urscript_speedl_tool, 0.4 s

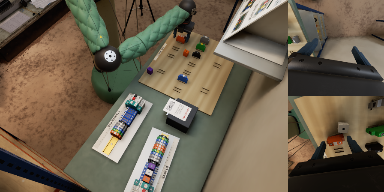R 223 906 929, 0 100 0, 87 0 -49, 69. L 485 700 1214, 0 100 0, 74 0 67, 110. Base. Camera 953, 0 86 50, 100 0 0

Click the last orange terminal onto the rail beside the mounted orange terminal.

speedl(in_tool([-0.001, -0.001, 0.017, 0.00, -0.02, 0.00]), a=5) # right
rq_move(96) # right
speedl(in_tool([0.000, 0.000, 0.000, 0.00, 0.00, 0.00]), a=5) # left
rq_move(0) # left
set_base([0.000, 0.000, 0.000])
